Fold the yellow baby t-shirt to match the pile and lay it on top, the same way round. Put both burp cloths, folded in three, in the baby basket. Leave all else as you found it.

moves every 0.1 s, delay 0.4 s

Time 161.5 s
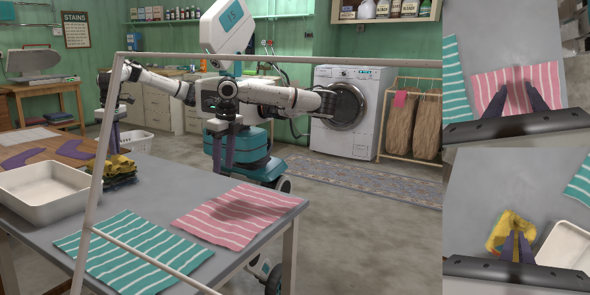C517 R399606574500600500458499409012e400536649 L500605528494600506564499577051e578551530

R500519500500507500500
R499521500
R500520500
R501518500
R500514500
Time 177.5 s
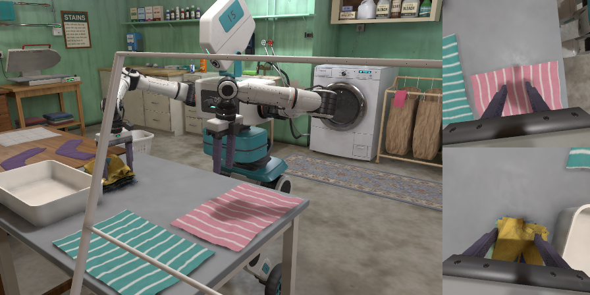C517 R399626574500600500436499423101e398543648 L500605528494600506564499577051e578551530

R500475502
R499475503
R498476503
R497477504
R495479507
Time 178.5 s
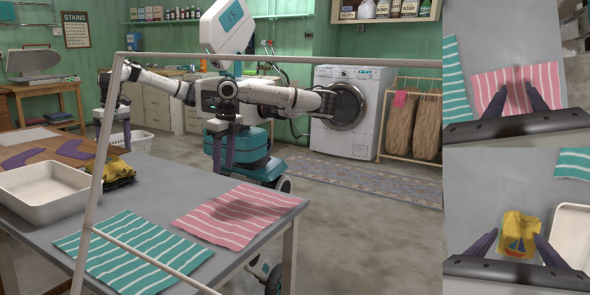C517 R397603577500600500436500423101e399535653 L500605528494600506564499577051e578551530

R498498502e502496500
hold
hold
hold
R497501501500500500497
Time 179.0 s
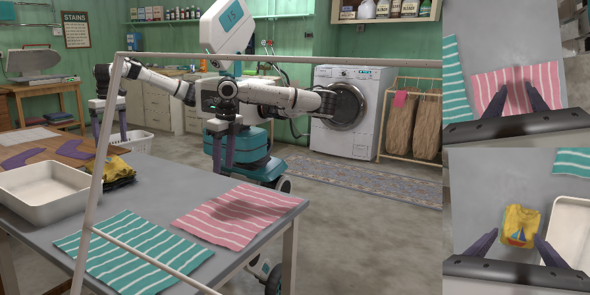C517 R394597581500600500436500423101e399533656 L500605528494600506564499577051e578551530

R494502503
R489503506500499500491
R485505507500499500483
R483508508501499500500
R483510509501498500492
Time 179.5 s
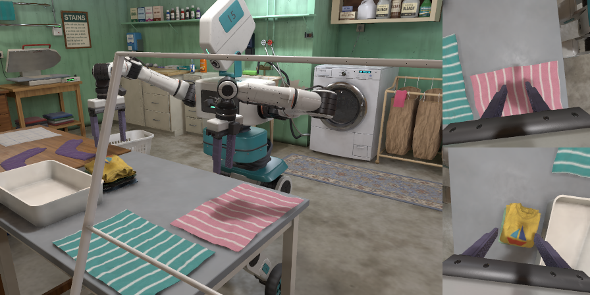C517 R392597582500600500436500423101e399533657 L500605528494600506564499577051e578551530

R485511508500498500500
R488512506500498500495
R493513504
R496515502500499500500
R498517501
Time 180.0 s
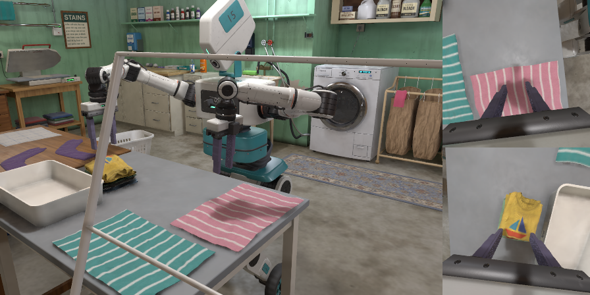C517 R384602586500600501438500421075e396536660 L500605528494600506564499577051e578551530

R499519501
R500521501
R500521500
R500520500e498505499
R500520500e499503499
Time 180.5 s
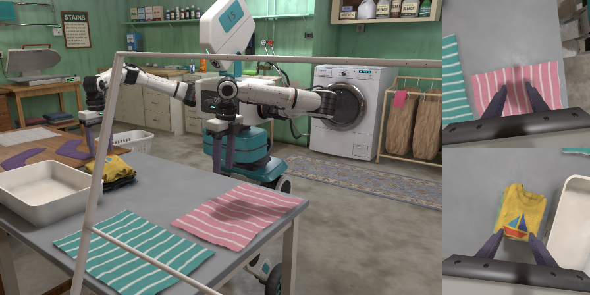C517 R381611587500600501440501420070e394540661 L500605528494600506564499577051e578551530

R500518499e498507499
R500515500e498507500
R500511500
R500507500
R500505500
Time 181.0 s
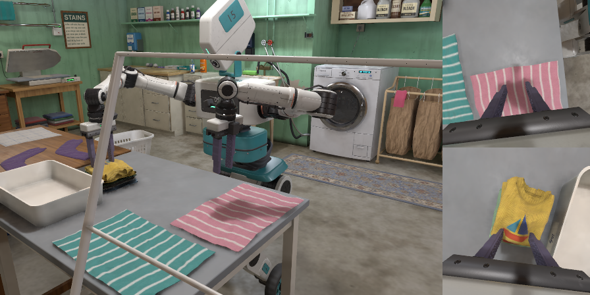C517 R381622587500600501440501420070e393544660 L500605528494600506564499577051e578551530

R500503500
hold
hold
hold
hold
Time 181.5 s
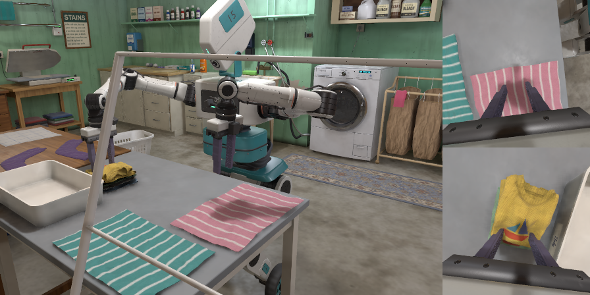C517 R381625587500600501440501420070e393545660 L500605528494600506564499577051e578551530

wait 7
R500498500
R500494500
R500488500
R500483500
R500480500
